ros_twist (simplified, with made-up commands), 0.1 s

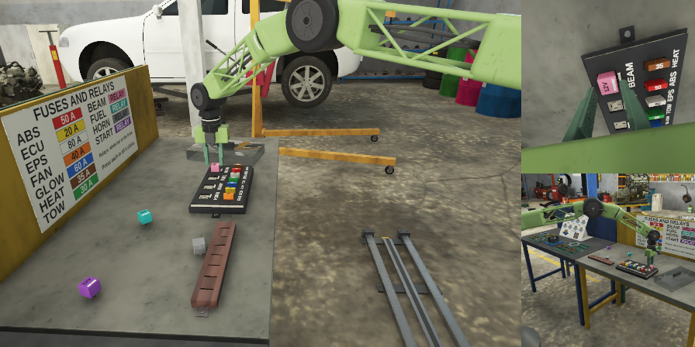R 1112 -294 55, 0 0 -100, -91 -41 0, 38. Base. Camera 484 572 510, 42 -81 -42, -89 -45 -2

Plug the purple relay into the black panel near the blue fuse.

twist: {linear: {x: -0.032, y: 0.228, z: 0.051}, angular: {x: 0.03, y: 0.03, z: 1.09}}
gripper: {position: 0.038}
cmd_vel: {linear: {x: 0.000, y: 0.000}, angular: {z: 0.00}}
